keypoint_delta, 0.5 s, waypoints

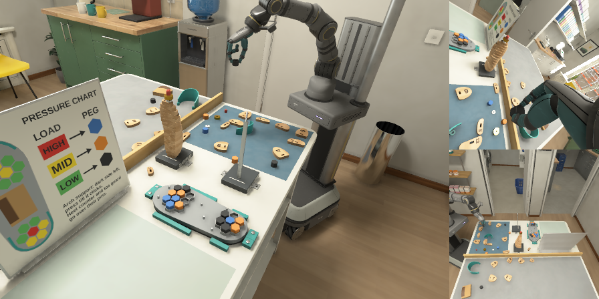R 61 309 1003, 0 100 0, -98 0 -19, 8, tips 14 25 104, 13 54 105, 5 38 52. Base. Camera 596, 4 58 82, 100 -7 0

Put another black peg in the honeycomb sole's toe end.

R501500499491500499507500503t501510497i502489497m500500500 B490565453
